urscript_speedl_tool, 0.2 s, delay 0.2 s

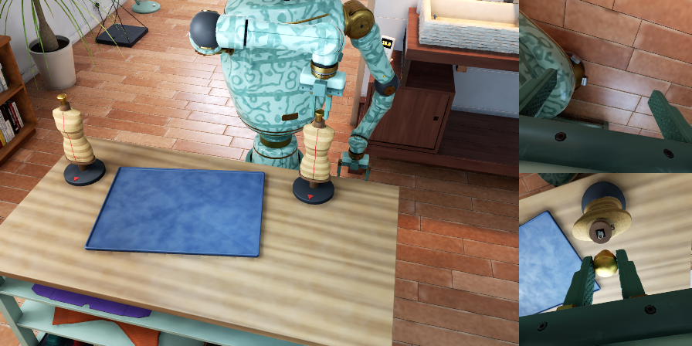R 162 719 1092, 0 100 0, 96 0 -29, 27. L 411 1400 1615, 0 100 0, 98 0 -21, 110. Base. Camera 1862, 0 65 76, 100 0 0

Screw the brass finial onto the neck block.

speedl(in_tool([0.057, -0.006, 0.000, 0.00, 0.00, 0.00]), a=5) # right
rq_move(207) # right
speedl(in_tool([0.000, 0.000, 0.000, 0.00, 0.00, 0.00]), a=5) # left
rq_move(0) # left
set_base([0.000, 0.000, 0.00])
